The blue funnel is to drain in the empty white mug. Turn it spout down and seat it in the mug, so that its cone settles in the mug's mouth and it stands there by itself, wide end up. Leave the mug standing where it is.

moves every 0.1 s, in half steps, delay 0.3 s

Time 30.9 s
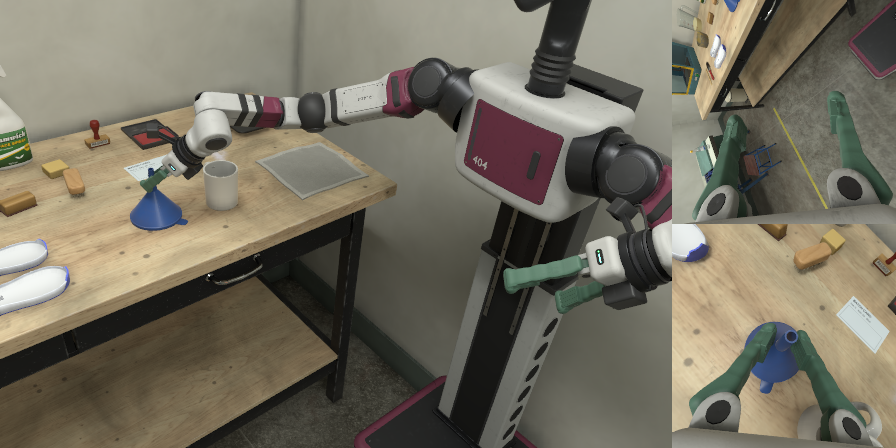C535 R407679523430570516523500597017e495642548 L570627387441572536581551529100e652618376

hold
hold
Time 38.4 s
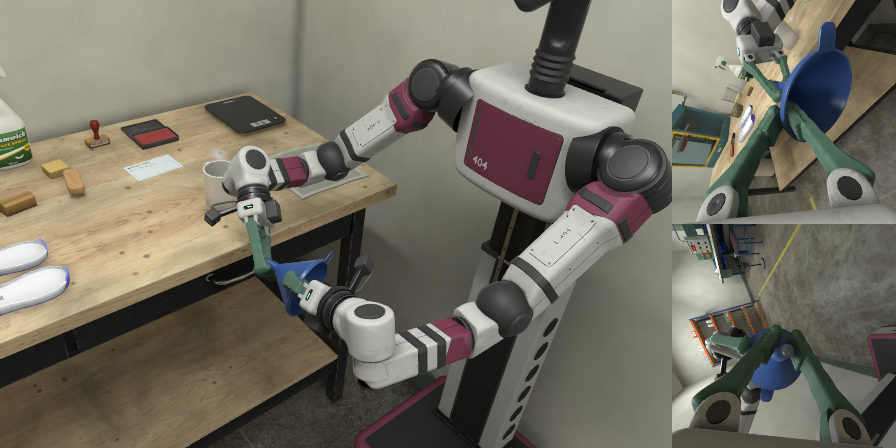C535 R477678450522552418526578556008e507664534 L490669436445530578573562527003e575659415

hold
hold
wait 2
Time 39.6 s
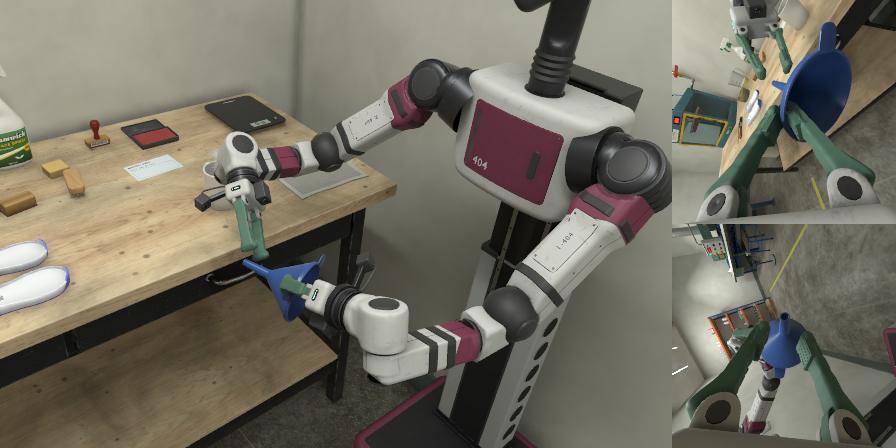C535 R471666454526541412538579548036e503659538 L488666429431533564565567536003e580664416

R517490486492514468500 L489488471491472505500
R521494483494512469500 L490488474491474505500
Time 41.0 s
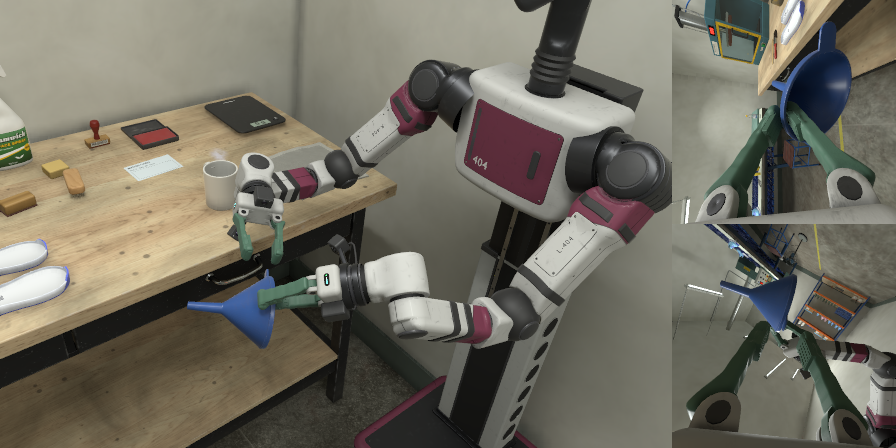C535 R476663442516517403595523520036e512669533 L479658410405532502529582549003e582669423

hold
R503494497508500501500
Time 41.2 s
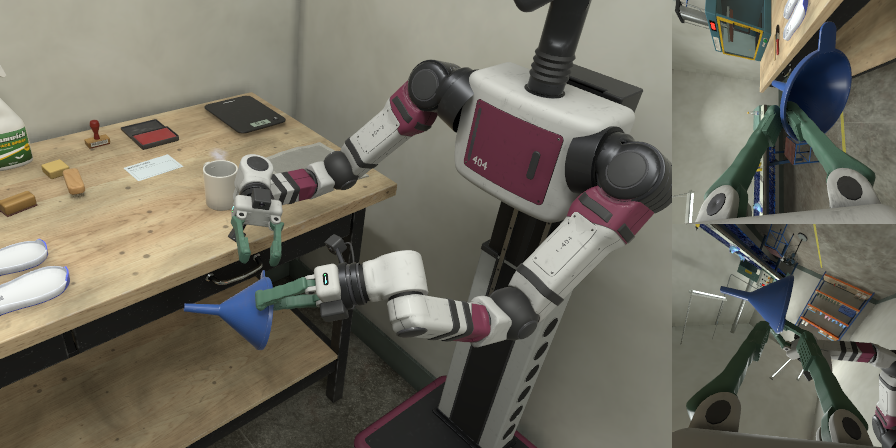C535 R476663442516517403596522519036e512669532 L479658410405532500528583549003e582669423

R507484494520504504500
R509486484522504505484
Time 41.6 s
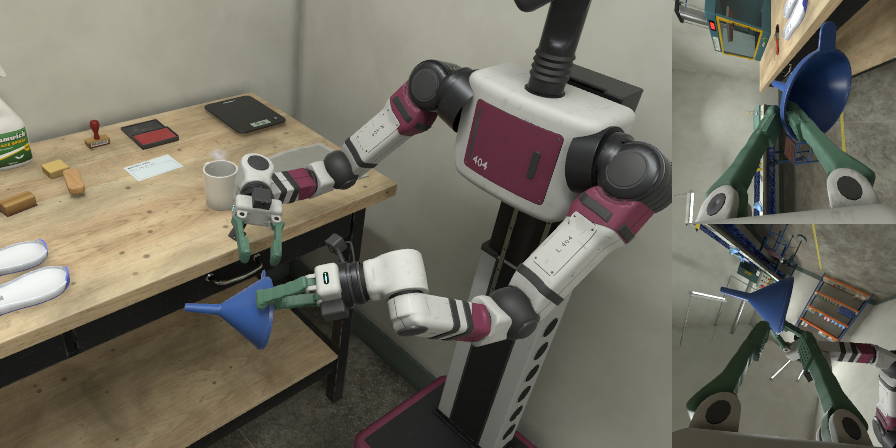C535 R477662442515522404596522520036e510667533 L479658410405532501529583549003e582669423

R505512459
R504510467
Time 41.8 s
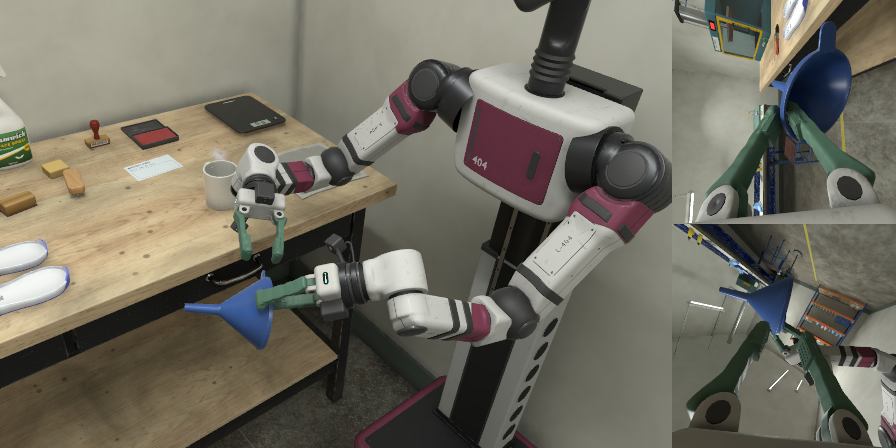C535 R478661440513529405595523520036e509667530 L479658410405532501528583548003e582669423

R504508476
R504504486
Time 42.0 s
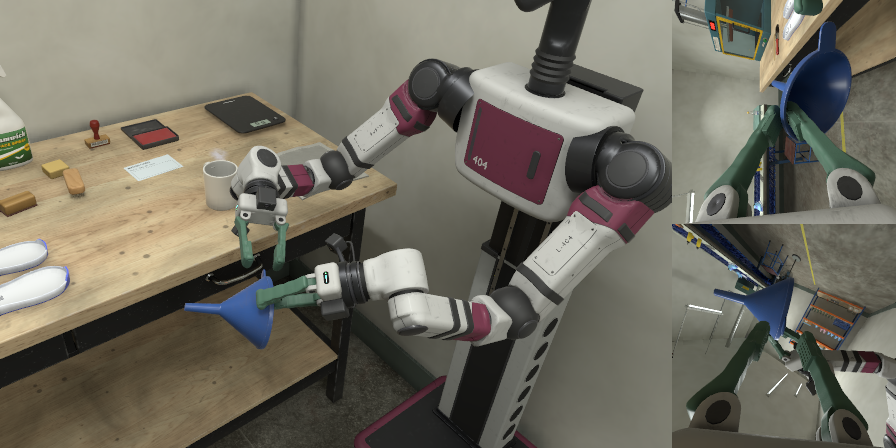C535 R478662435513530405595522520033e510668526 L479658410405532500528583548003e582669423

hold
R500500500
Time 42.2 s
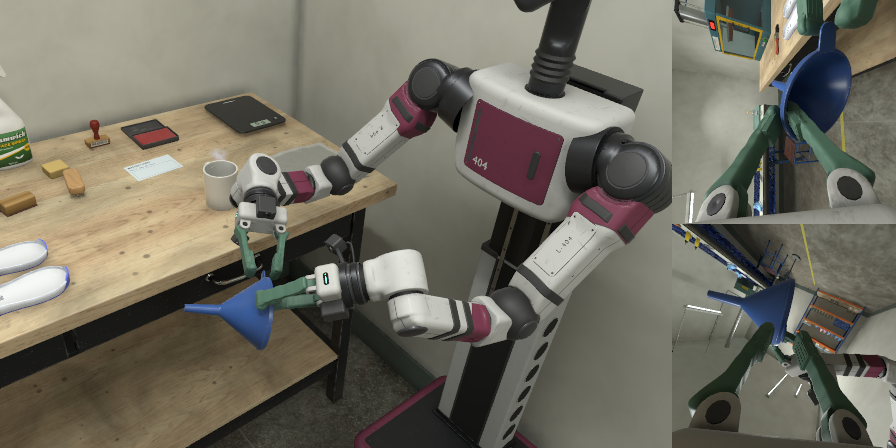C535 R479664430513530405595522520020e510668523 L479658409405532501529583549003e582669423

R500500500500500500480
hold
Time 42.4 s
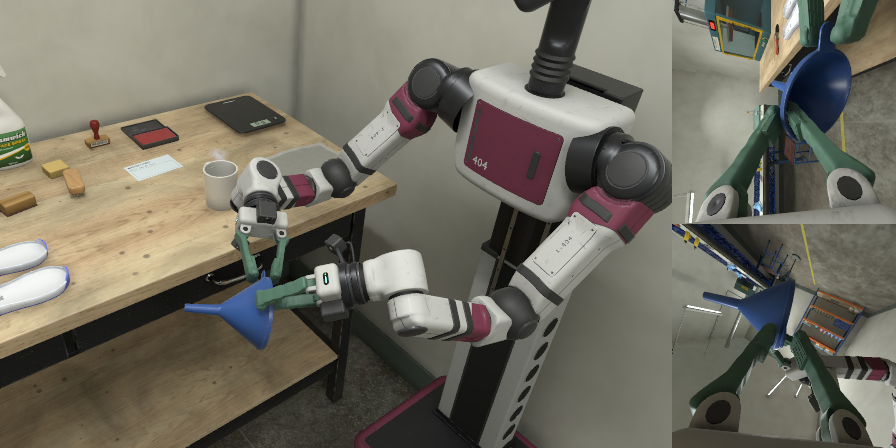C535 R479664430513530405595522520020e510668522 L479658410405532501529583549003e582669423

hold
hold
hold
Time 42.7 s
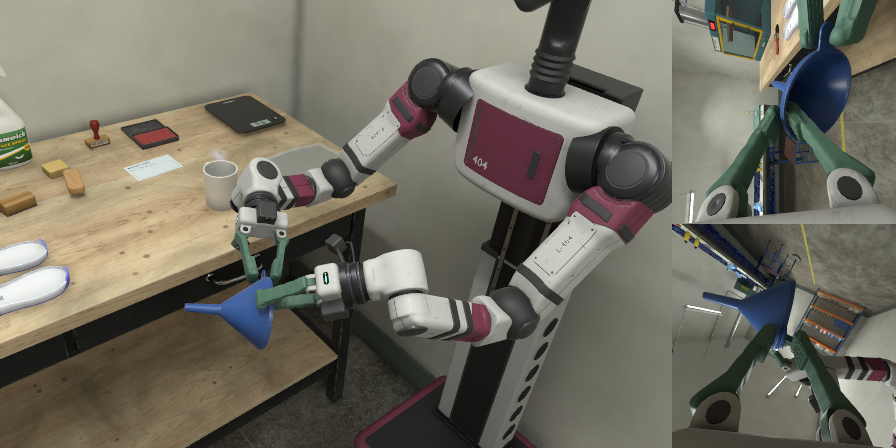C535 R479664430513530405595522520020e510668522 L479658410405532501529583549003e582669423

hold
hold
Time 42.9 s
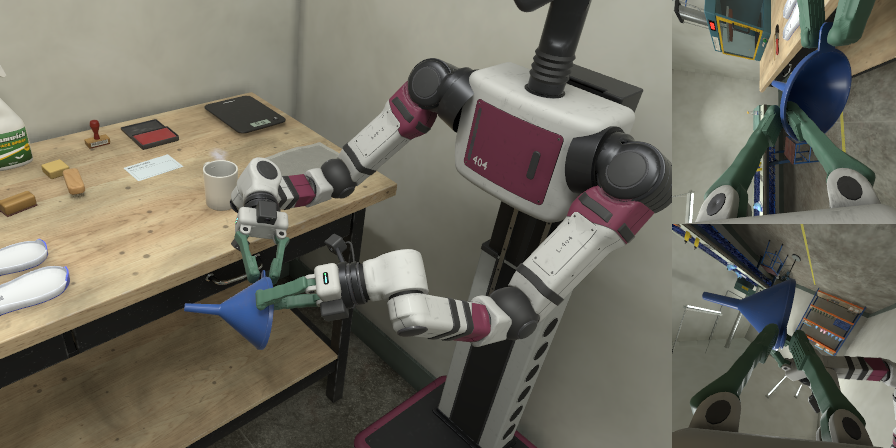C535 R479664430513530405595522520008e510668522 L479658410405532501529583549003e582669423

hold
L500500500500498500511
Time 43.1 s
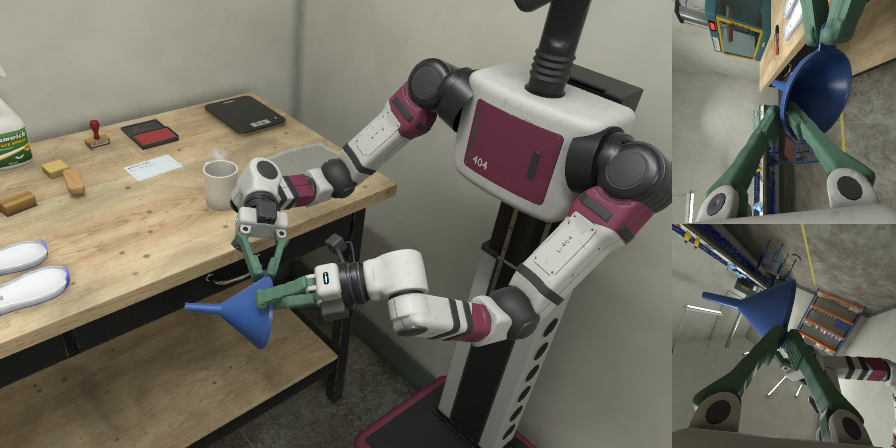C535 R479664430513530405595522520002e510668522 L479658410405532501529583548003e582669423

hold
L500500500500500500500
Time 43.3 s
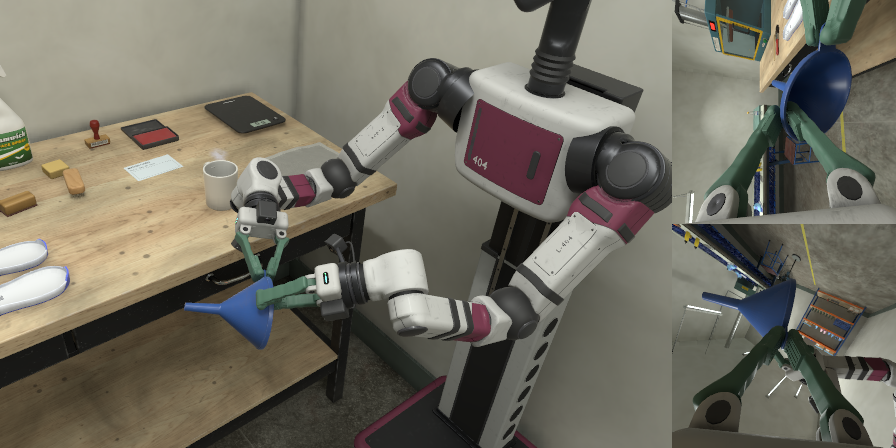C535 R479664430513530405595522520001e510668522 L479658410405532501529583548003e582669423

hold
hold
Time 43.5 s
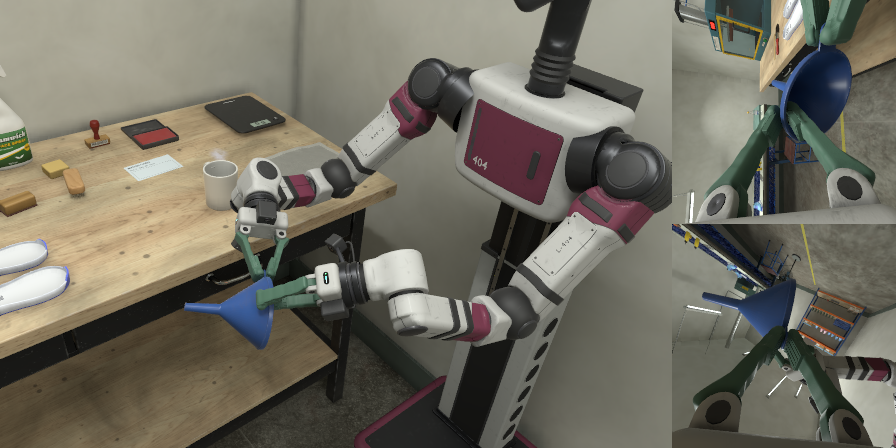C535 R479664430513530405595522520001e510668522 L479658410405532500528583549003e582669423

hold
L513494499500500500523
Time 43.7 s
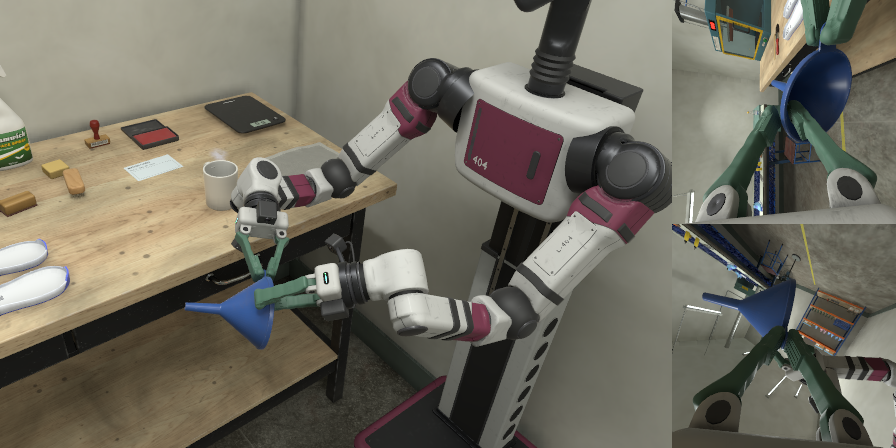C535 R479664430513530405595522520001e510668522 L479658410405532500528583549017e582669423

L537488501
L559480500
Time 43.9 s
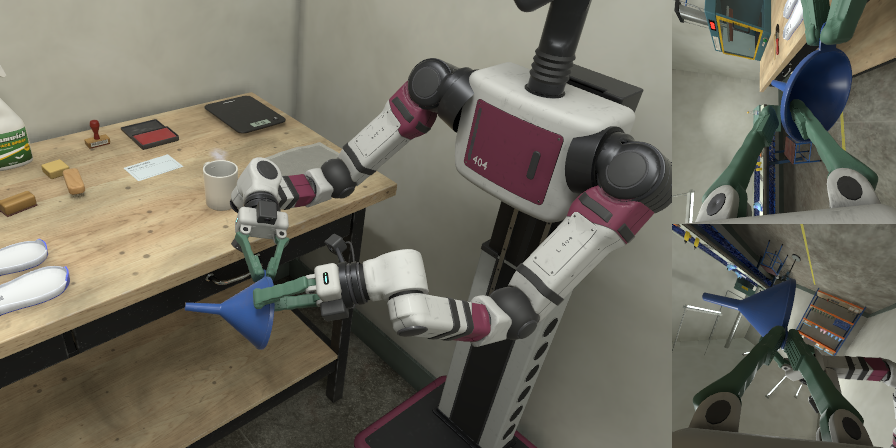C535 R479664430513530405595522520001e510668522 L479658410405532500528583549017e582669423

L574474500
R501496513497502497500 L561480501
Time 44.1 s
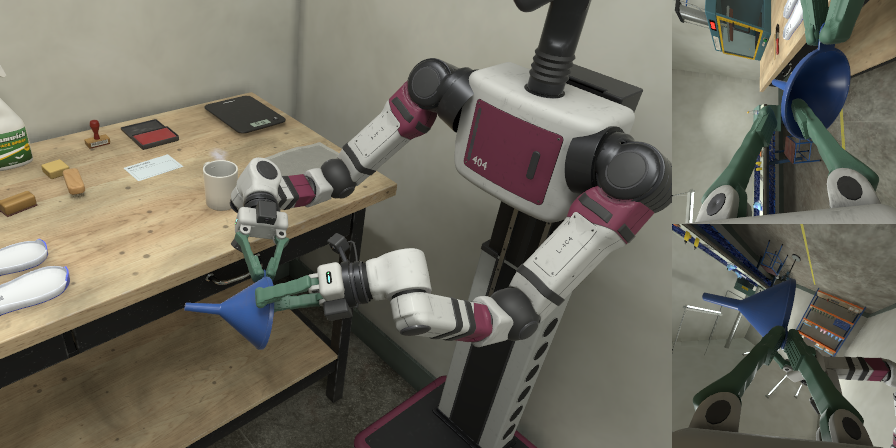C535 R479664430513530405595522520001e510668522 L484656410405532500528583549033e585670423

R502492536493506486500 L529492500
R500490559491508476500
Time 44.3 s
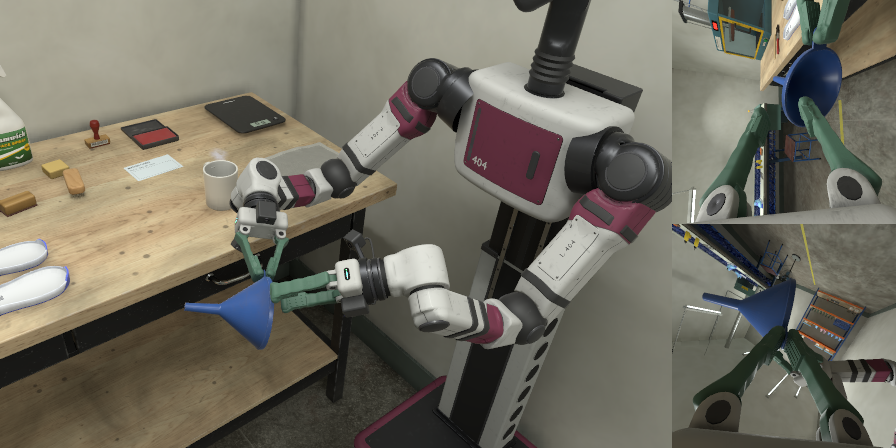C535 R479664430513530405595522520001e510668522 L491654410405532500528583549040e589673423

R497486575487508470500 L498500504
R498482584484510467500
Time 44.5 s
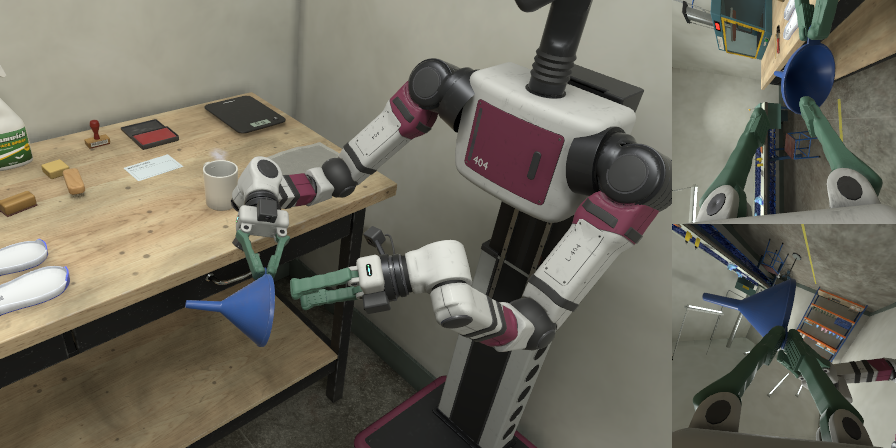C535 R479663433512527405597518518001e511669526 L495653409405532500528583549040e591674422

R498480589484510467500
R497480591485510469500
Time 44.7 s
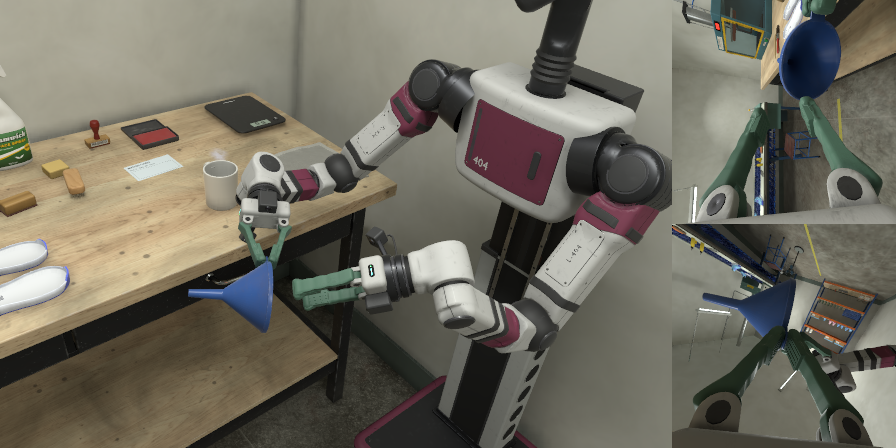C535 R479662442512521403599508514001e513669534 L494653409405532500528583549040e591674422

R494480592486512468500
R493480595484512467500 L500500500
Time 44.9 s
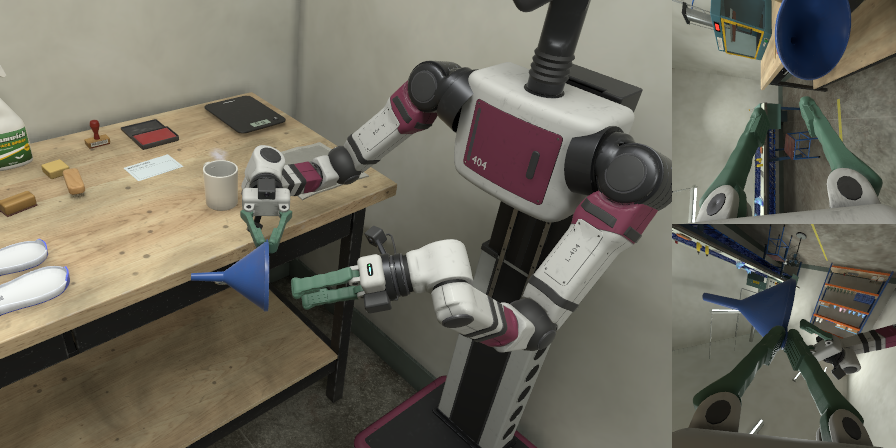C535 R479660452510515402599495510001e515668544 L494653410405532501528583549040e591674422

R489480598484510467500
R487482599484510467500
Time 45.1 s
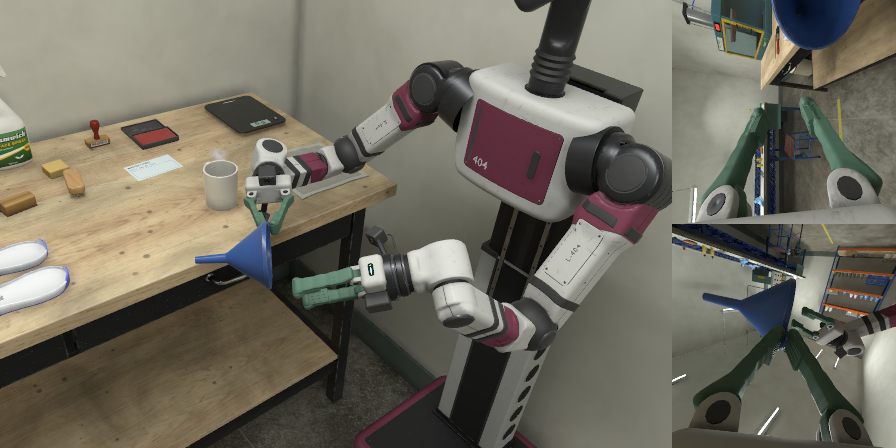C535 R478657462507509401598484506001e519666554 L495653410405532501528583549040e591674422

R487482599483512469500
R484482600483512469500
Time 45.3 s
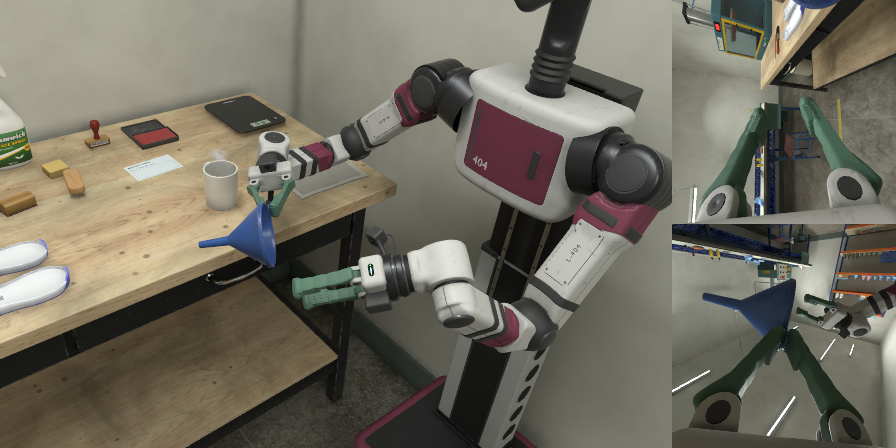C535 R477655473504503400596471503001e522662564 L494653410405532501528583549040e591674422

R481482601484512467500
R481484601484512467500
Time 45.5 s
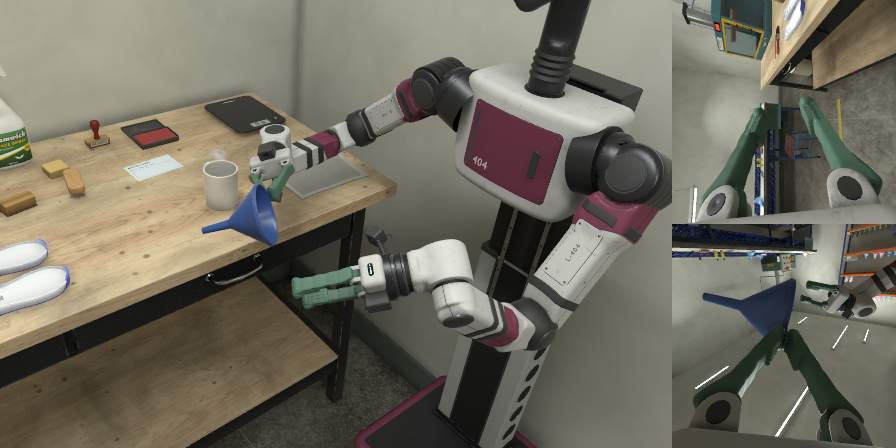C535 R475653487498495400590457501001e526656573 L494653410405532501528583549040e591674422

R480484600484512467500
R477484601483510469500
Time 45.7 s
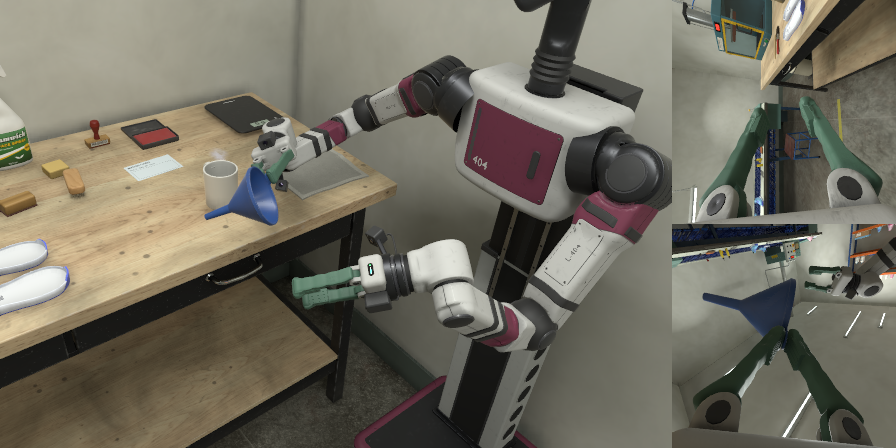C535 R474651496495492400586448500001e529649580 L495653410405532501528583549040e591674422

R477488601483510469500
R475488601484512467500
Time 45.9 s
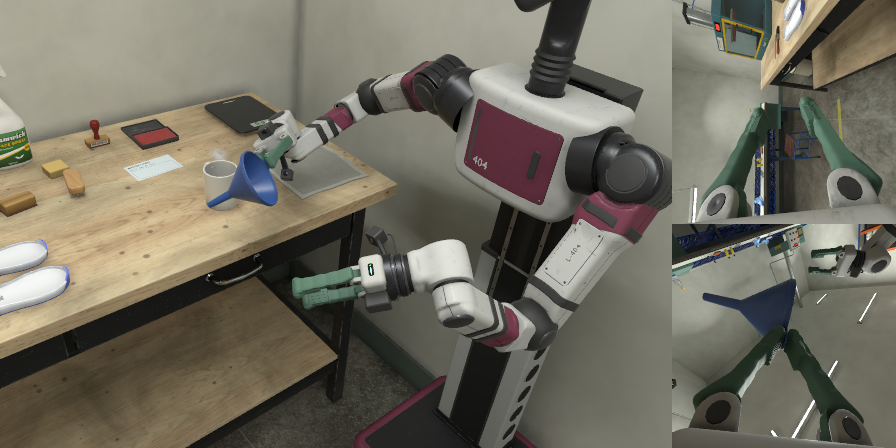C535 R472649507489487401578438499001e531641586 L494653410405532501528583549040e591674422

R473490600484512467500
R475492596483512469500
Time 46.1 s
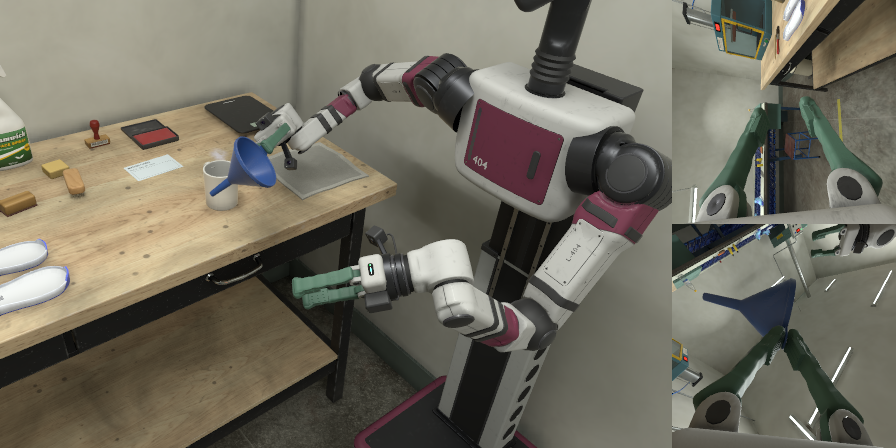C535 R469648518484483403570428500001e533635589 L495653410405532501528583549040e591674422

R473494595485512469500
R474496589485510469500
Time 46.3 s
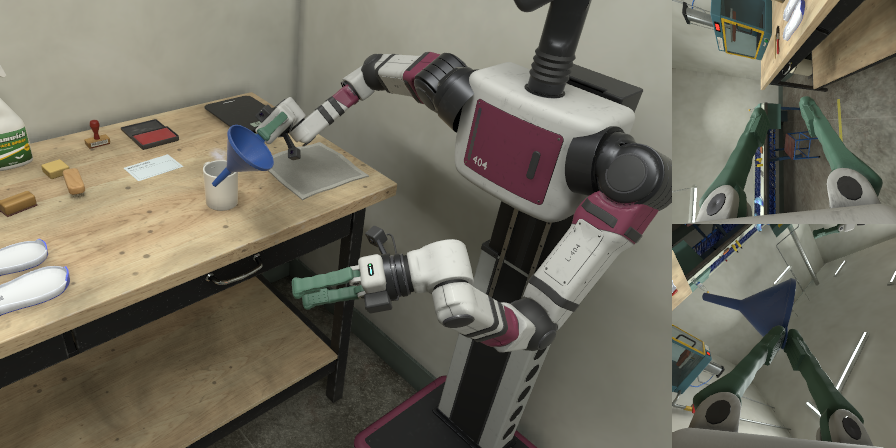C535 R465647532475480405557418502001e533630591 L495653410405532500528583549040e591674422

R476498579486510472500
R479500567487510475500
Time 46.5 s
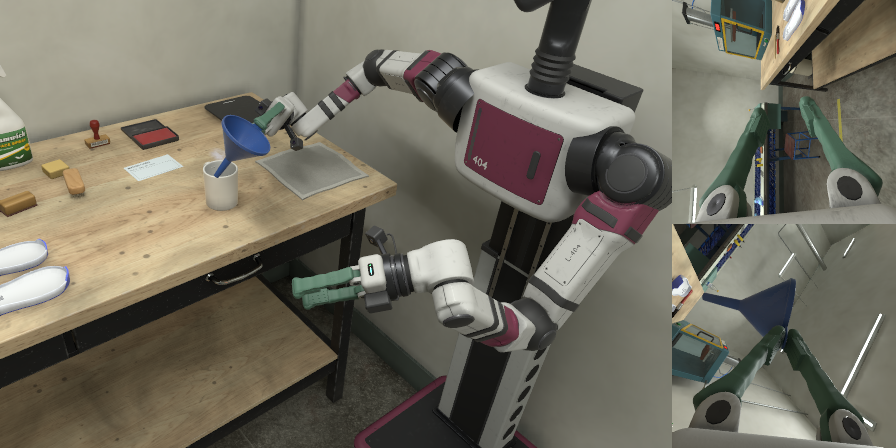C535 R463646540470479407550413504001e534629591 L495653410405532500528583549040e591674422

R482502555490508478500
R487502538493506486500
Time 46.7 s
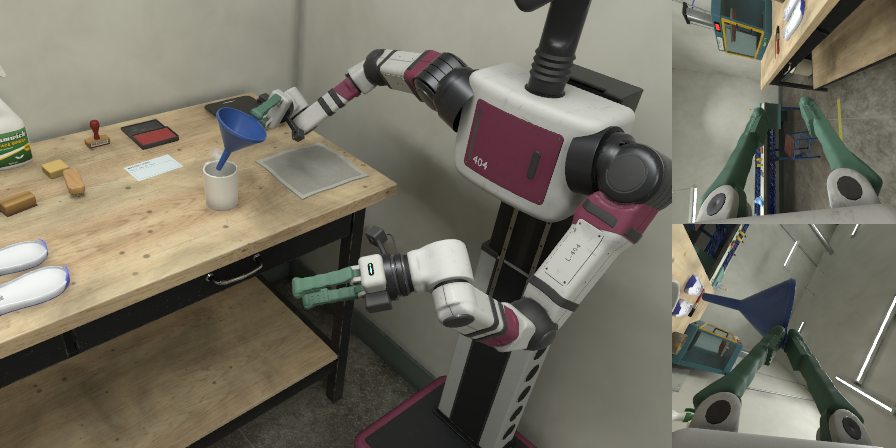C535 R461646549465478409540409507001e534630591 L494653410405532500528583549040e591674422

R495500517496502494500
hold
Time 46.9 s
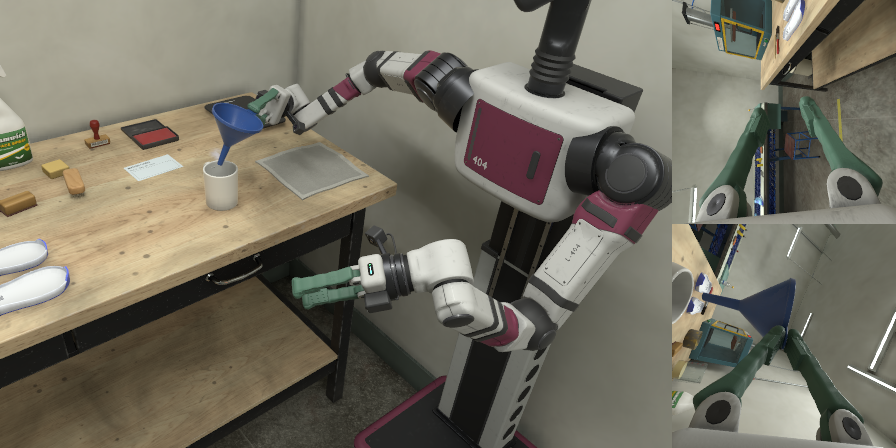C535 R459646555460478411532406509001e534631591 L494653410405532500528583549040e591674422

hold
hold
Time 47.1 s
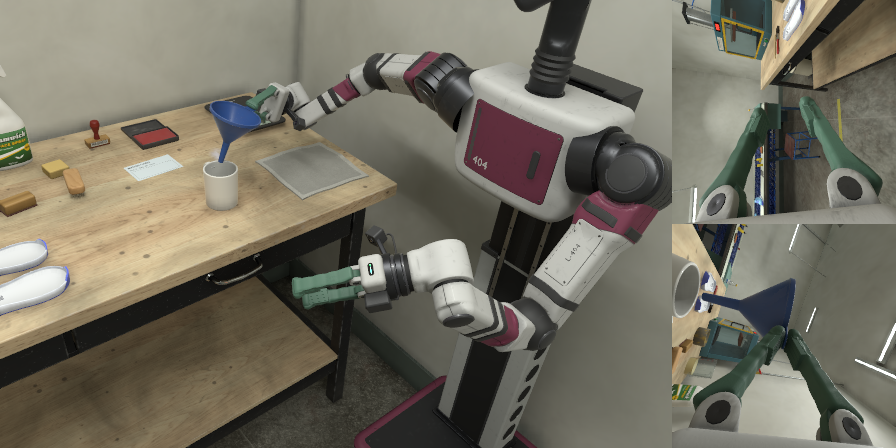C535 R458646558459478412529405510001e534632591 L494653410405532500528583549040e591674422

R485520494505500489500
R470542489508502477500
R465552489510502474500
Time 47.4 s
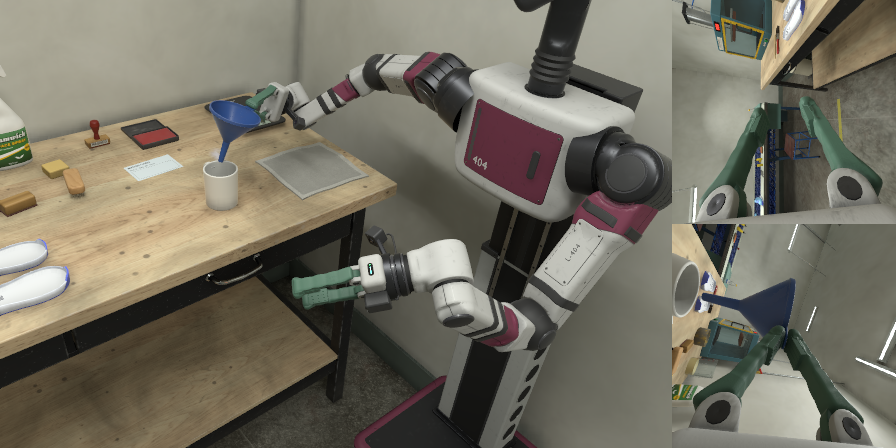C535 R458646557459478412529405510001e534632591 L494653410405532500528583549040e591674422

R471554491510500474500
R479548493509500475500
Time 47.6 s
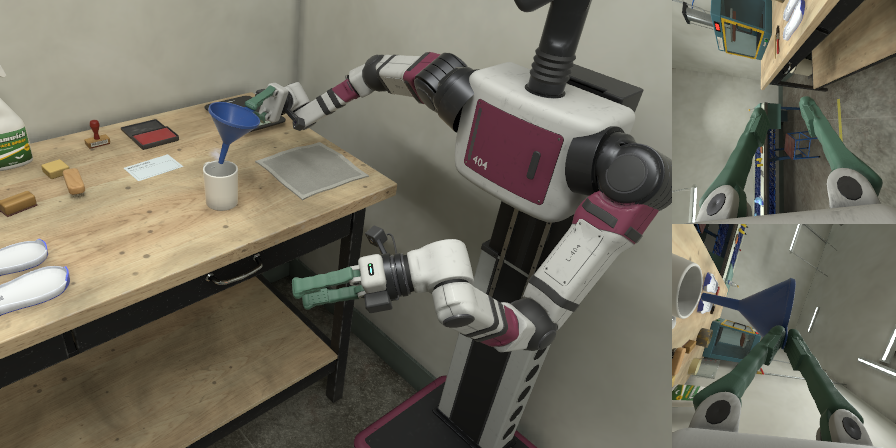C535 R455651556457484411521403508001e533636589 L495653410405532500528583549040e591674422

R486542496506502481500
R494538499505502489500
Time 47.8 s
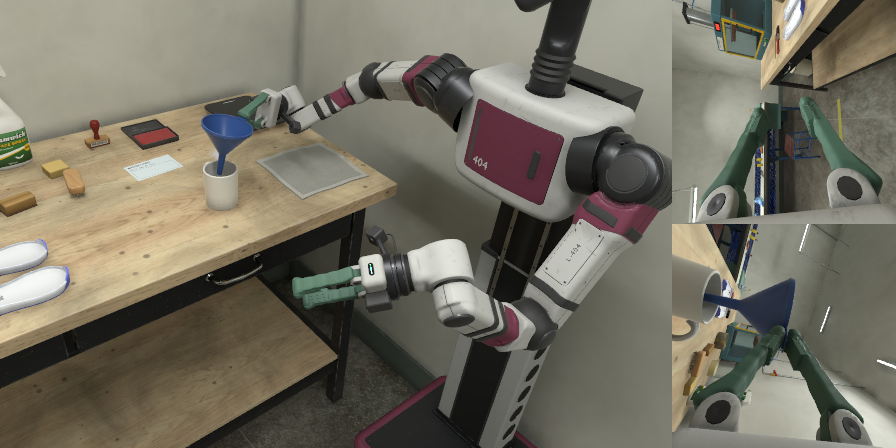C535 R452655555456489411514401505001e530640586 L494653410405532500528583549040e591674422

R498534499502500495500
R498528499
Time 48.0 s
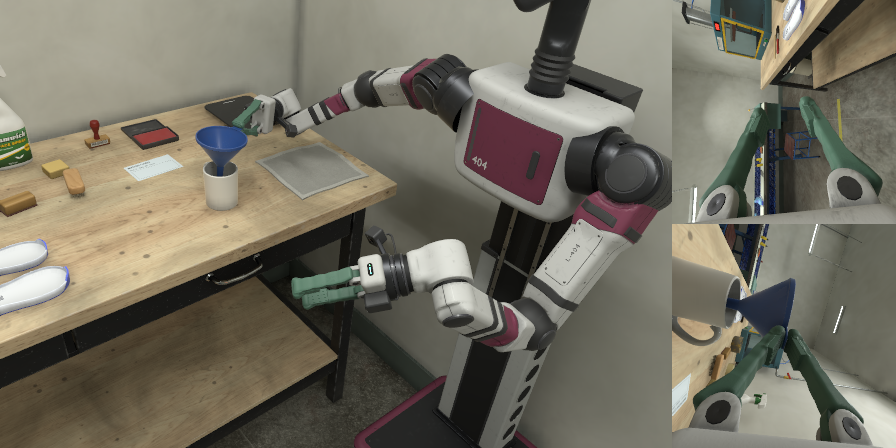C535 R450661555455496411505400502001e529643584 L494653410405532500528583549040e591674422

R498518499
R500508500
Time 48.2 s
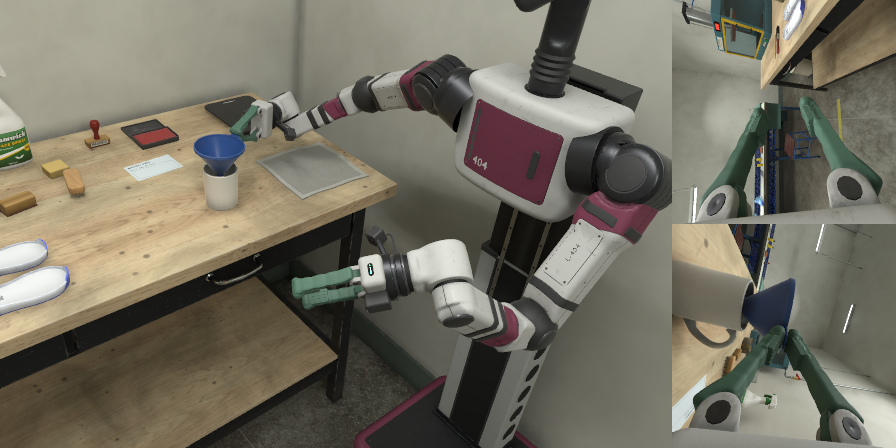C535 R449665555454498411502400501001e527646581 L495653410405532500528583549040e591674422

hold
hold
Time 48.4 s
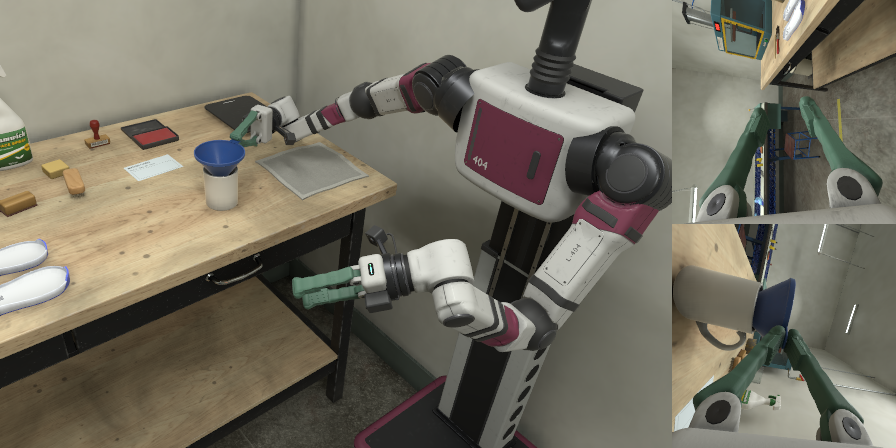C535 R449668555454499411501400501001e526648579 L494653410405532500528583549040e591674422

hold
R500500500500500500510
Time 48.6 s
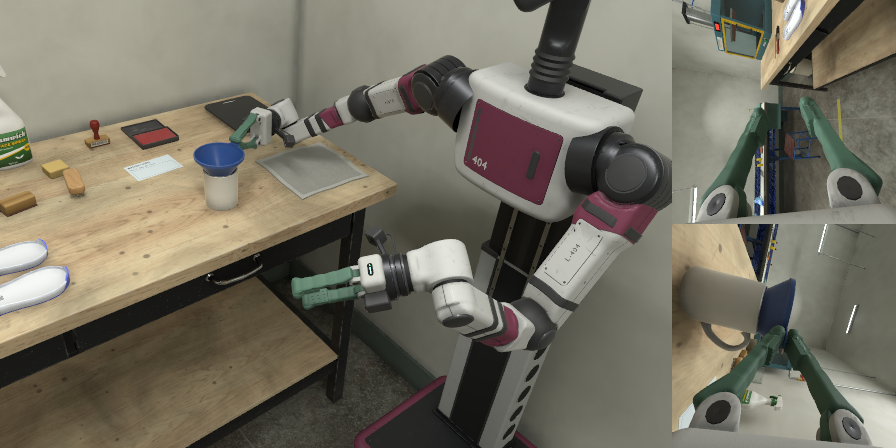C535 R449668555455499411501400501001e526648579 L494653410405532500528583549040e591674422

hold
hold
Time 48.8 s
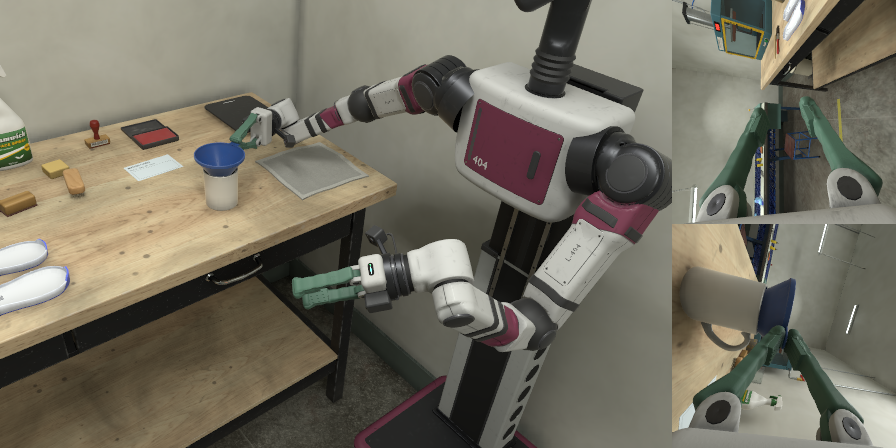C535 R449668555455499411501400501001e526648579 L494653410405532500528583549040e591674422

hold
hold
hold
